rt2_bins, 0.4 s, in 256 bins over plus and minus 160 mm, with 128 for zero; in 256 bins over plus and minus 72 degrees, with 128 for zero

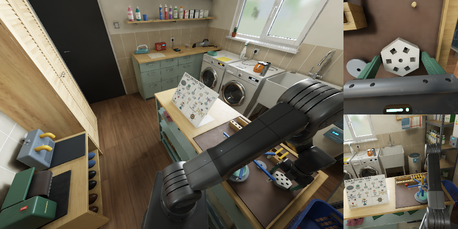R 224 -542 27, 0 0 -100, -81 -58 0, 90. Base. Camera -87 8 712, 73 10 -68, 13 -99 0

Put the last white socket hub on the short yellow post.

0 128 128 125 128 128 128 103 128 128 128
